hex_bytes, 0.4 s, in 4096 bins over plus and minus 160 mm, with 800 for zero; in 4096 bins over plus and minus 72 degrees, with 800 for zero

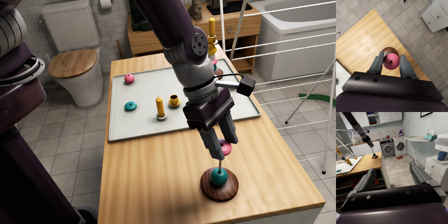R -573 384 81, 100 7 1, 1 -2 -100, 94. L 77 406 349, 30 92 -26, -66 0 -75, 45. Base. Camera 565, -7 65 76, 99 10 0

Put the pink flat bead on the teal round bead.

8017FD7FD800800800000714800A0B800800800A15800800800
